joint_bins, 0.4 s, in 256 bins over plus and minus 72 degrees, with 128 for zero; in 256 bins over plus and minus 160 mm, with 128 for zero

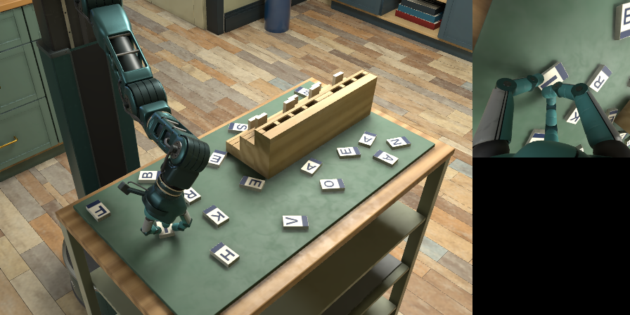R joints 11 59 43 -35 -105 -122, 577 -148 892, -32 13 -94, -8 98 17, 20, tips 0 -23 152, -7 -4 136, -20 12 153. Torso joints 610. Base. Camera 1337 -547 1776, -60 49 -63, 63 78 0

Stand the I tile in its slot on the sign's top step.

114 128 145 111 118 128 4 128 118 134 138 134 137 117 134 137 128 128 128 128
